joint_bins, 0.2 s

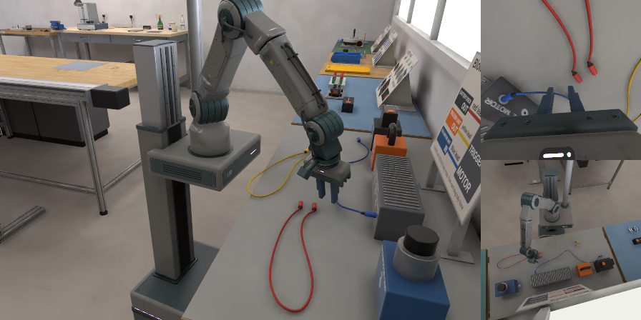R joints 40 33 19 107 9 43 -104, 522 -158 65, 9 26 -96, -96 29 -1, 28. Torso joints 505. Base. Camera 660 -1007 566, -39 81 -43, 90 43 0

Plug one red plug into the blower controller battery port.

134 129 134 131 120 132 104 64 128 128 128 128
